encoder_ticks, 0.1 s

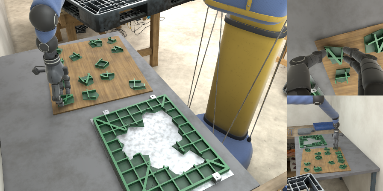R joints 92 38 -125 79 -57 8 -94, 855 -387 41, -1 0 -100, -70 -71 1, 50, tips 0 -37 176, 15 32 178, -15 38 178. Torso joints 874. Base. Camera 1216 430 754, -55 -52 -65, -68 73 0
3100,2484,623,2943,1394,2137,983,50,0,-37,176,15,32,178,-15,38,178,874,0,0,2048

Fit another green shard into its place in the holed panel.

3109,2489,625,2951,1386,2139,984,35,0,-28,174,15,23,176,-15,29,177,874,0,0,2048
